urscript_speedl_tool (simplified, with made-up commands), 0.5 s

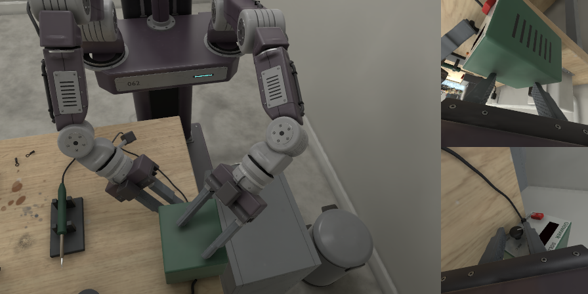R -45 716 321, 71 66 -24, 70 -70 14, 35. L 13 633 227, -59 63 -50, 64 0 -77, 70. Camera 750, 8 82 57, 100 -10 0

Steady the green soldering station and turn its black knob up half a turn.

right: speedl(in_tool([0.004, 0.006, 0.004, 0.55, 0.00, -0.22]), a=5)
right: rq_move(174)
left: speedl(in_tool([0.001, 0.001, -0.002, 0.00, 0.00, 0.00]), a=5)
left: rq_move(93)
